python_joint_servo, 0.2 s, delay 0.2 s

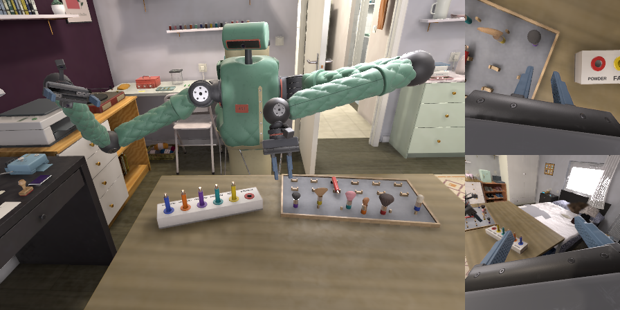R joints 18 65 25 112 111 -57 137, 665 -548 351, 74 67 -7, 64 -67 37, 110. L joints 112 37 -106 122 -103 79 85, 707 72 82, 43 6 -90, 0 -100 -7, 33. Torso joints 450. Base. Camera 1467 -62 555, -89 -3 -46, -1 100 -5
right.servo_j([0.312, 1.126, 0.439, 1.961, 1.929, -1.001, 2.394])
right.gripper.move(0.110)
left.servo_j([1.955, 0.651, -1.853, 2.122, -1.797, 1.384, 1.483])
left.gripper.move(0.033)
torso.move(0.450)
base.move(0.000, 0.000, 0.000)

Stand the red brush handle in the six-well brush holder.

right.servo_j([0.310, 1.125, 0.440, 1.961, 1.929, -1.002, 2.393])
left.servo_j([1.938, 0.763, -1.825, 2.041, -1.500, 1.453, 1.178])
